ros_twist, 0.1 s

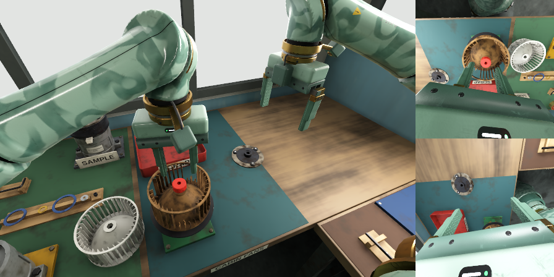R 409 -394 1101, 0 0 -100, -100 0 0, 110. L 407 -125 1062, 0 -1 -100, 40 92 -1, 46. Base. Camera 158 -44 1340, 67 -39 -63, -50 -86 0

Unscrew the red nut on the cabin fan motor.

right_twist: {linear: {x: 0.000, y: 0.000, z: 0.000}, angular: {x: 0.00, y: 0.00, z: 0.00}}
right_gripper: {position: 0.110}
left_twist: {linear: {x: -0.005, y: 0.004, z: 0.002}, angular: {x: -0.06, y: 0.02, z: -1.95}}
left_gripper: {position: 0.046}
cmd_vel: {linear: {x: 0.000, y: 0.000}, angular: {z: 0.00}}
